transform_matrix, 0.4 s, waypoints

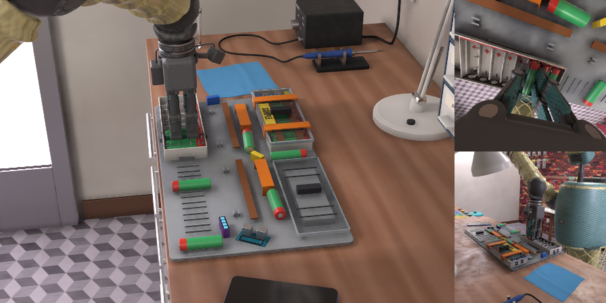R 599 187 46, 2 0 -100, 7 -100 0, 17. Camera 618 -1033 713, 4 86 -51, 100 -6 -2
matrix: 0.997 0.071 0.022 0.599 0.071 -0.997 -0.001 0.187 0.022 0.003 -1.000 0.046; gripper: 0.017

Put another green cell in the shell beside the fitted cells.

matrix: 0.997 0.071 0.017 0.598 0.071 -0.997 -0.002 0.187 0.017 0.003 -1.000 0.047; gripper: 0.032
